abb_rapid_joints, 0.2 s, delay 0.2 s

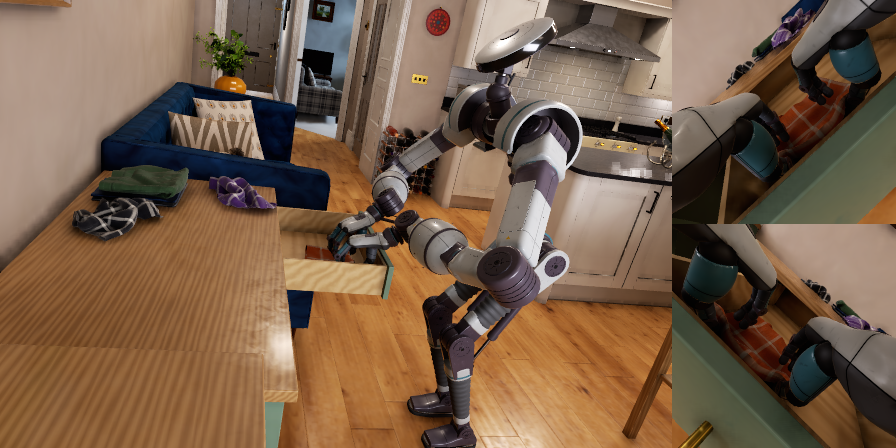R joints 52 48 -70 130 -9 -68 66, 530 -69 720, 25 1 -97, 93 28 24, 32, tips 21 31 153, 30 86 154, 6 82 154. L joints 63 49 -83 130 -8 -71 74, 525 69 723, 23 0 -97, -94 27 -23, 33, tips 21 -31 153, 30 -85 155, 6 -85 155. Torso joints 441. Base. Camera 925 1508 1436, -21 -91 -35, -97 16 15
T_ROB_R: MoveAbsJ [51.6,47.5,-70.3,129.5,-8.9,-68.1,65.7], vmax, fine, tool0;
T_ROB_R: g_MoveTo 32.3;
T_ROB_R: Set_thumb [21.4,31.1,152.9];
T_ROB_R: Set_index [29.8,85.9,154.3];
T_ROB_R: Set_middle [5.9,81.7,153.9];
T_ROB_L: MoveAbsJ [63.0,49.1,-83.0,130.2,-7.6,-70.9,74.3], vmax, fine, tool0;
T_ROB_L: g_MoveTo 33.4;
T_ROB_L: Set_thumb [21.1,-30.9,153.1];
T_ROB_L: Set_index [29.6,-84.6,155.3];
T_ROB_L: Set_middle [5.8,-84.9,154.5];
Set_torso [441.2];
Set_base [0.0,0.0,0.0];

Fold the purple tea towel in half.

T_ROB_R: MoveAbsJ [53.6,47.5,-70.7,129.8,-3.4,-69.8,64.7], vmax, fine, tool0;
T_ROB_R: g_MoveTo 38.9;
T_ROB_R: Set_thumb [21.4,27.7,153.2];
T_ROB_R: Set_index [29.7,86.7,154.4];
T_ROB_R: Set_middle [6.0,87.6,154.4];
T_ROB_L: MoveAbsJ [64.0,49.5,-82.6,130.6,-2.7,-70.7,73.0], vmax, fine, tool0;
T_ROB_L: g_MoveTo 38.4;
T_ROB_L: Set_thumb [21.1,-28.9,153.1];
T_ROB_L: Set_index [29.9,-88.1,154.1];
T_ROB_L: Set_middle [5.8,-87.8,154.2];
Set_base [0.1,0.2,0.0];
